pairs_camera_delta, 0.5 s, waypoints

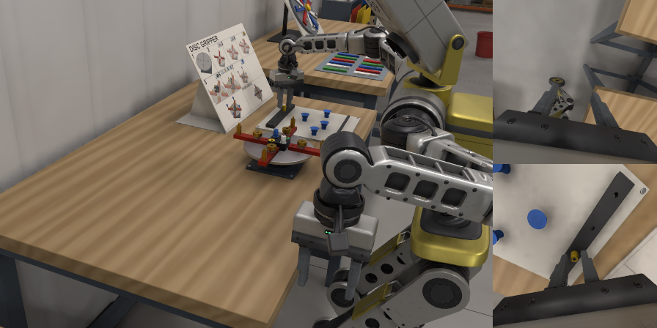R 133 -210 1788, -5 89 46, -92 14 -37, 24. L 120 179 765, -4 89 46, -93 -21 31, 61. Base. Camera 662, 5 -89 -45

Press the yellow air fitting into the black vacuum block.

R: position x=-1 y=+7 z=+4 rotation rx=-0.1 ry=+0.3 rz=+0.4 grip=-24 | L: position x=+0 y=+0 z=+0 rotation rx=-0.7 ry=+0.3 rz=+0.4 | base forward=+0 left=+0 turn_left=+0.0
